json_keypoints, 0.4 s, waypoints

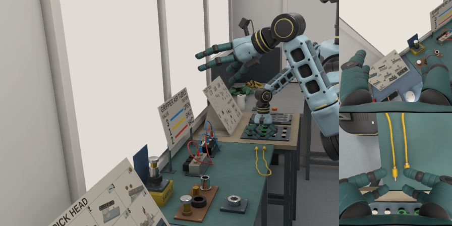R 368 -360 64, -1 6 -100, 100 2 -1, 25, tips 19 -21 109, 19 21 109, -19 20 109, -19 -20 109. L 394 438 559, 85 -21 -48, -43 -80 -41, 112, tips 19 66 131, 19 -66 131, -19 -66 131, -19 66 131. Base. Camera 147 1458 737, 35 -90 -27, -94 -34 -7
{"right": {"points": [368.3, -367.9, 183.6, 345.0, -360.8, 64.0, 390.1, -359.8, 63.7], "thumb": [18.6, -20.7, 109.0], "index": [18.6, 20.6, 109.1], "middle": [-18.6, 20.3, 108.7], "ring": [-18.6, -20.3, 109.1]}, "left": {"points": [292.0, 463.8, 616.8, 365.7, 385.1, 532.4, 422.6, 491.0, 586.2], "thumb": [18.6, 66.1, 131.0], "index": [18.6, -66.1, 131.0], "middle": [-18.6, -66.1, 131.0], "ring": [-18.6, 66.2, 131.0]}, "base": [0.0, 0.0, 0.000]}

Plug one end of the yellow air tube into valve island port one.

{"right": {"points": [363.5, -364.7, 114.2, 341.0, -366.3, -5.9, 386.4, -363.4, -5.8], "thumb": [18.6, -20.7, 108.9], "index": [18.6, 20.7, 109.1], "ring": [-18.6, -21.0, 108.8]}, "left": {"points": [292.1, 463.9, 616.5, 365.8, 385.2, 532.2, 422.7, 491.1, 586.1]}, "base": [-0.1, -0.1, 0.000]}
